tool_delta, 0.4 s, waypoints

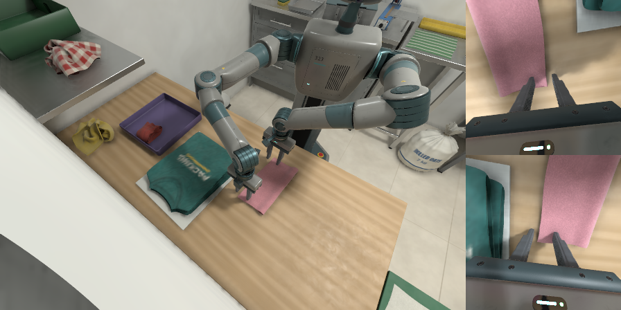R 34 812 366, 0 100 0, 76 0 -65, 46. L 180 812 537, 0 100 0, -76 0 65, 43. Base. Camera 839, -1 82 57, 100 1 0

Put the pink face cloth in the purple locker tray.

R500501495501500500500 L500501495500500500503 B500500500
